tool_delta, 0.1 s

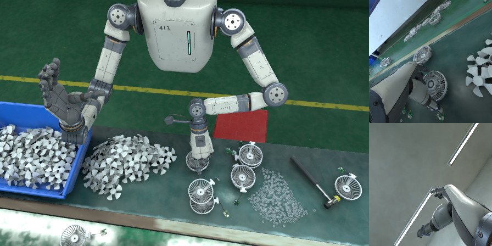R -266 466 400, 77 -64 2, -64 -76 10, 96, tips 15 -13 123, 21 106 124, 3 106 125, -13 107 122, -28 105 102. L 2 967 414, -1 100 1, -13 -1 99, 72, tips 15 12 123, 15 -105 123, 6 -44 74, -10 -40 66, -21 -39 60. Camera 1006, -4 86 51, 100 5 0

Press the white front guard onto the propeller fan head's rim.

R500500500t500499500i500501500m500500500r500499500l500500500 L499499500500500500501t500500500i500500500m500500499l500500500
